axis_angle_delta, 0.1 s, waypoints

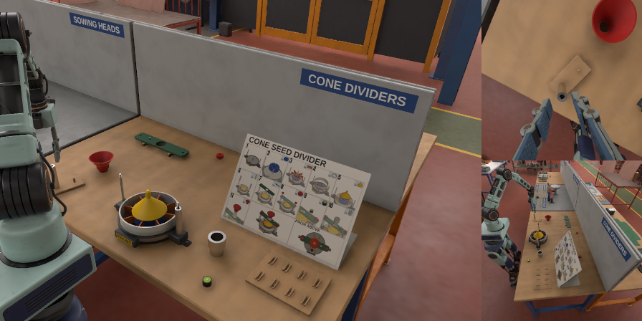R 340 449 998, 1 0 -100, 71 -71 1, 38. Base. Camera -275 -724 1714, 72 46 -52, 56 -83 5

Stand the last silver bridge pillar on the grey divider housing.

position: 0.1 0.0 -0.7; rotation: 0.14 0.30 -0.94 0.6
base: 0.0 0.0 0.0
